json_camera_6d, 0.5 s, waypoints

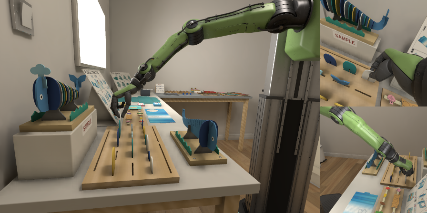R -165 35 726, -3 100 -8, -98 -4 -17, 0, tips 16 41 124, 21 55 124, 4 54 124, -10 40 66. Base. Camera 250, 3 -98 -18
{"arm": {"position": [-0.165, 0.035, 0.726], "rotation": [0.174, -0.077, -0.982, -0.984, -0.039, -0.172], "gripper": 0.000, "thumb": [0.016, 0.041, 0.124], "index": [0.021, 0.055, 0.124], "middle": [0.004, 0.054, 0.124], "ring": [-0.010, 0.040, 0.066]}, "base": [0.000, 0.000, 0.000]}

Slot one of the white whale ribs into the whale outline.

{"arm": {"position": [-0.165, 0.027, 0.725], "rotation": [0.174, -0.077, -0.982, -0.984, -0.039, -0.171], "gripper": 0.000, "thumb": [0.016, 0.052, 0.120], "index": [0.021, 0.050, 0.123], "middle": [0.004, 0.050, 0.122], "ring": [-0.010, 0.040, 0.066]}, "base": [0.000, 0.000, 0.000]}
